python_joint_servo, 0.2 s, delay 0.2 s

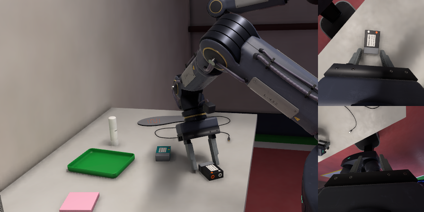R joints 17 19 13 81 -13 104 19, 385 -302 970, -40 20 -89, -35 -94 -5, 50. L joints -18 59 19 79 -37 85 6, 433 24 777, -28 31 -91, 74 67 0, 56. Torso joints 386. Camera 197 892 1241, 37 -88 -31, -93 -37 -6
right.servo_j([0.294, 0.330, 0.222, 1.411, -0.230, 1.810, 0.337])
right.gripper.move(0.050)
left.servo_j([-0.312, 1.027, 0.335, 1.387, -0.638, 1.492, 0.098])
left.gripper.move(0.056)
torso.move(0.386)

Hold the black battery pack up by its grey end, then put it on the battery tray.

left.servo_j([-0.314, 1.027, 0.335, 1.385, -0.636, 1.496, 0.098])
left.gripper.move(0.032)
